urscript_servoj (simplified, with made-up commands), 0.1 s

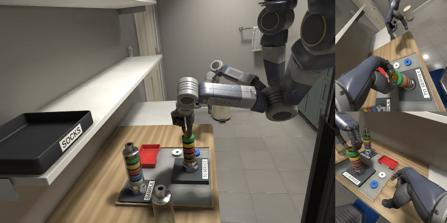R joints 37 0 4 103 43 -94 -38, 375 -266 180, -9 41 -91, 98 21 0, 44, tips 15 7 125, 16 87 126, 6 44 74, -10 40 66, -21 39 60. L joints -72 38 75 94 0 -94 -75, 424 -27 205, 0 0 -100, -31 95 0, 23, tips 15 -28 124, 24 -66 125, 6 -66 125, -10 -40 62, -21 -39 56. Torso joints 756. Base. Camera 346 735 632, 18 -90 -40, -98 -15 -10
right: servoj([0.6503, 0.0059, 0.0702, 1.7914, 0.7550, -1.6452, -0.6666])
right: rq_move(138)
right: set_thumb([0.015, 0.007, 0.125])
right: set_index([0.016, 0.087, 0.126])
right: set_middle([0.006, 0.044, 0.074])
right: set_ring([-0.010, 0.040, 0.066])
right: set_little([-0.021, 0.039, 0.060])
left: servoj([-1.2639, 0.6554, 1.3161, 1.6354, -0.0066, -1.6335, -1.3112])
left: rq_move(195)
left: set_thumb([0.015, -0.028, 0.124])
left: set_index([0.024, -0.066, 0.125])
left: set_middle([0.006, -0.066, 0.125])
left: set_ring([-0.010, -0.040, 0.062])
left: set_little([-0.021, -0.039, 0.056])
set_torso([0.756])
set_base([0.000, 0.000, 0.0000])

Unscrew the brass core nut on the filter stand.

right: servoj([0.6497, 0.0074, 0.0696, 1.7911, 0.7545, -1.6452, -0.6645])
right: set_middle([0.007, 0.044, 0.074])
right: set_little([-0.021, 0.039, 0.059])
left: servoj([-1.5549, 0.6611, 1.5070, 1.7692, -0.1807, -1.3406, -0.8753])
left: rq_move(234)
left: set_thumb([0.019, -0.062, 0.110])
left: set_index([0.021, -0.049, 0.119])
left: set_middle([0.006, -0.050, 0.118])
left: set_ring([-0.010, -0.040, 0.059])
left: set_little([-0.020, -0.040, 0.054])
set_base([0.000, 0.000, 0.0001])
